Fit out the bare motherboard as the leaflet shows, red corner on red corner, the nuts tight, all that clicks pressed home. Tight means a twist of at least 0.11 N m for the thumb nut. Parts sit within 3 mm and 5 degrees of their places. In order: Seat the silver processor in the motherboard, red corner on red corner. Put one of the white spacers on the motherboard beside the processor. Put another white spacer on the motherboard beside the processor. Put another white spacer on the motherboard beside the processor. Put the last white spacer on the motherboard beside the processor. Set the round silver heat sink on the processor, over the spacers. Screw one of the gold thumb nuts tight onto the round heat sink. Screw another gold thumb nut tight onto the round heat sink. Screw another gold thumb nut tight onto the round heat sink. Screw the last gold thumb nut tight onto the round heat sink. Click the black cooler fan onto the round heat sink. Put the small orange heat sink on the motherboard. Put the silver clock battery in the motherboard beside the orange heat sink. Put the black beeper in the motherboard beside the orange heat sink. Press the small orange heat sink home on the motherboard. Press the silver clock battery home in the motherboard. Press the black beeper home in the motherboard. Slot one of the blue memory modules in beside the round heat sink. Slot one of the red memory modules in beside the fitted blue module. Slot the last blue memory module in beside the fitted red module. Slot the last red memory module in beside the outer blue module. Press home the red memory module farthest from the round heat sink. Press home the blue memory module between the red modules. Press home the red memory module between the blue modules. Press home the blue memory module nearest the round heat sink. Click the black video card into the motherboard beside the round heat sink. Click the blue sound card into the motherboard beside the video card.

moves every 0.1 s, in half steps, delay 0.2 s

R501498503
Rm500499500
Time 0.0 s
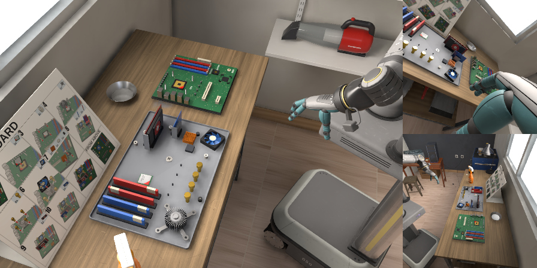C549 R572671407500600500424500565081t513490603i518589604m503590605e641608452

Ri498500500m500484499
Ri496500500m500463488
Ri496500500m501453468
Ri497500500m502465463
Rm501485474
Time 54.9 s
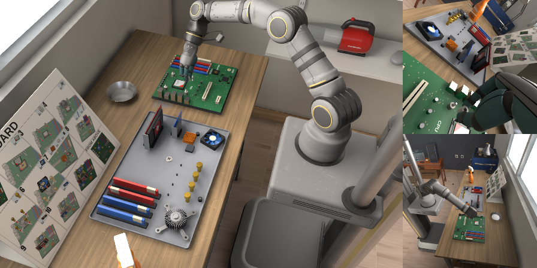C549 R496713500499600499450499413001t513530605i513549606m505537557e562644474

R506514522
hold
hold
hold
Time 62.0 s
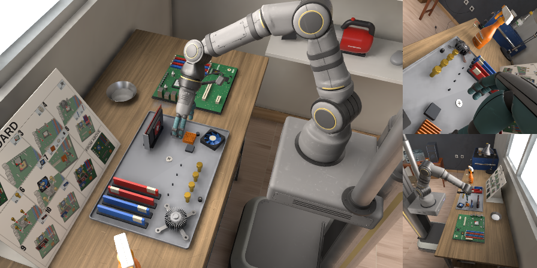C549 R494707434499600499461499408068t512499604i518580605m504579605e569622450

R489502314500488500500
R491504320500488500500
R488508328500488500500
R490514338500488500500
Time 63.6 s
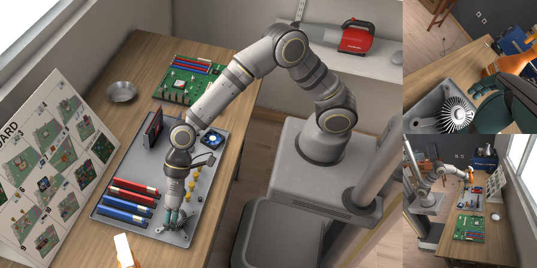C549 R491718371500600500475500403068t512499604i518580605m504579605e551630432

R501532503
R501518503
hold
hold
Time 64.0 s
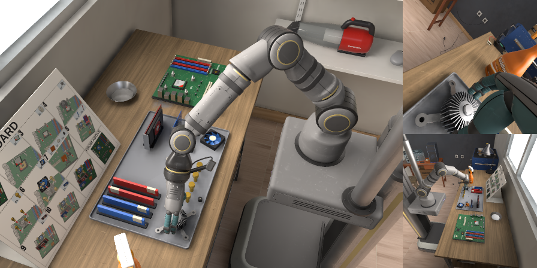C549 R491723371500600500475500403068t512499604i518580605m504579605e549632432

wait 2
Rt500505500i500495500m500495500
hold
Rt500505500i500495500m500495500
Rt500505500i500495500m500495500
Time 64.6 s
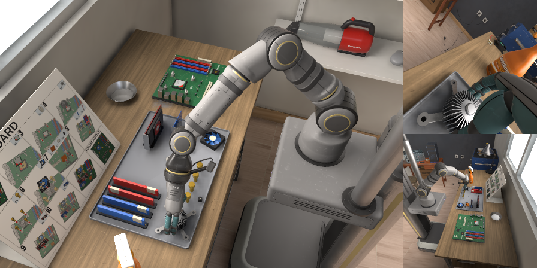C549 R491724371500600500475500403066t513500604i518578605m504578605e549633432

Rt500505500i500494500m500495500
Rt500505500i500495500m500495500
Rt500503500i500498500m500499500
Rt500507500i500496500
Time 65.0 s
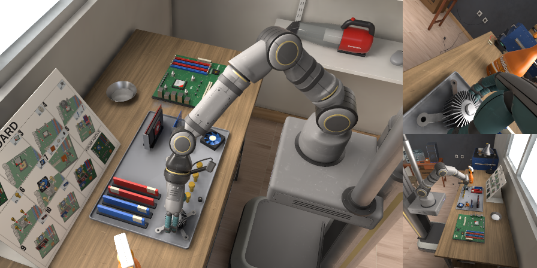C549 R491724371500600500475500403054t513505604i518572605m504572605e549633432

Rt500512500i500494500m500498499
Rm500497499
Rt501512500i500492500m500495500
Rm500495500
R501490503t501511499
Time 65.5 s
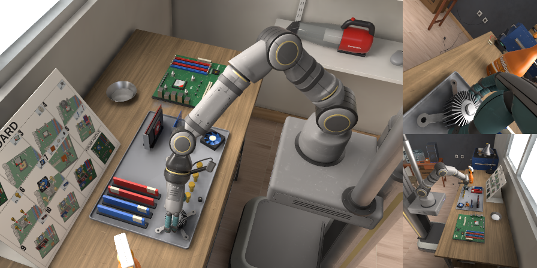C549 R491724371500600500475500403052t512507605i518572605m504572605e549633432

R501474503
R499442513500504500500
R499404532500512500500e558450497
R499386569500524500500
R500388614500538500500
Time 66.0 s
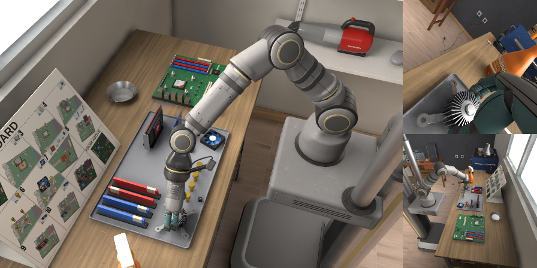C549 R491721371500600500475500403052t513507605i518571605m504572606e550631432

R498412652500552500500
R499442678500562500500
R498468692500568500500
R498486699500570500500
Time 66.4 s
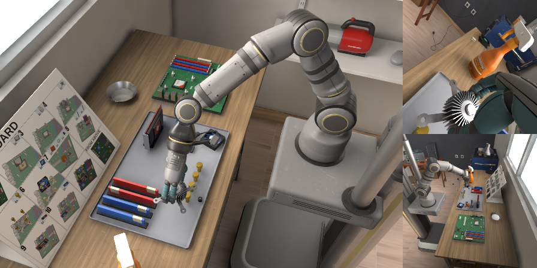C549 R490707381499600500463500407052t513507605i518571605m504572606e563622434

R497494701500570500500
R498498703501570498500
R496498702501570498500
R496498702501570498500
